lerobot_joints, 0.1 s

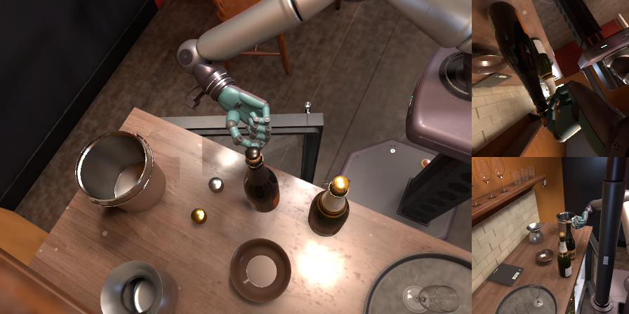R joints -20 58 16 57 46 112 115, 413 406 1208, -59 80 10, -70 -44 -56, 0, tips 18 39 104, 20 52 106, 6 44 72, -10 40 64, -21 39 58. Torso joints 805. Camera 228 628 1855, 29 -27 -92, -88 -46 -14
{"j1.pos": -19.9, "j2.pos": 58.5, "j3.pos": 16.0, "j4.pos": 56.6, "j5.pos": 46.4, "j6.pos": 112.2, "j7.pos": 114.5, "grip.pos": 0, "thumb_x.pos": 17.8, "thumb_y.pos": 38.8, "thumb_z.pos": 104.5, "index_x.pos": 20.1, "index_y.pos": 51.9, "index_z.pos": 106.5, "middle_x.pos": 6.5, "middle_y.pos": 43.6, "middle_z.pos": 72.0, "ring_x.pos": -9.9, "ring_y.pos": 39.9, "ring_z.pos": 64.3, "little_x.pos": -21.1, "little_y.pos": 39.3, "little_z.pos": 58.1, "t1.pos": 805.2}

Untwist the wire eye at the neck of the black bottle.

{"j1.pos": -19.4, "j2.pos": 57.1, "j3.pos": 16.3, "j4.pos": 58.4, "j5.pos": 45.2, "j6.pos": 109.5, "j7.pos": 108.5, "grip.pos": 0, "thumb_x.pos": 18.9, "thumb_y.pos": 44.8, "thumb_z.pos": 101.5, "index_x.pos": 21.1, "index_y.pos": 45.0, "index_z.pos": 102.5, "middle_x.pos": 5.5, "middle_y.pos": 43.6, "middle_z.pos": 72.0, "ring_x.pos": -9.9, "ring_y.pos": 41.0, "ring_z.pos": 64.3, "little_x.pos": -21.1, "little_y.pos": 39.3, "little_z.pos": 57.1, "t1.pos": 805.2}
